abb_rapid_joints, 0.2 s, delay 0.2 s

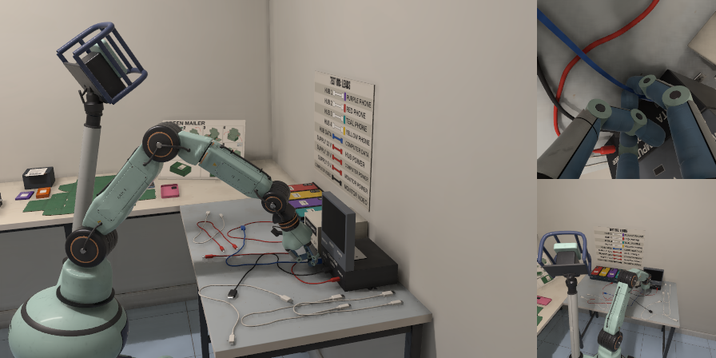R joints 16 20 92 19 33 -30, 603 -136 17, 42 1 -91, 91 1 42, 13, tips 0 28 102, 12 2 147, 3 2 140. Torso joints 74. Base. Camera 171 -1407 710, 22 93 -30, 97 -24 -2
MoveAbsJ [16.1,20.0,91.6,19.2,33.2,-29.7], vmax, fine, tool0;
g_MoveTo 12.9;
Set_thumb [0.0,28.2,101.9];
Set_index [11.5,1.8,146.7];
Set_middle [2.5,2.3,139.9];
Set_torso [73.6];
Set_base [0.0,0.0,0.0];

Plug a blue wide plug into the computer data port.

MoveAbsJ [15.8,20.4,89.4,18.0,34.7,-28.2], vmax, fine, tool0;
g_MoveTo 0.0;
Set_thumb [0.0,28.1,100.2];
Set_index [1.8,1.1,142.0];
Set_middle [-4.9,2.6,145.5];
Set_base [0.1,0.0,0.0];
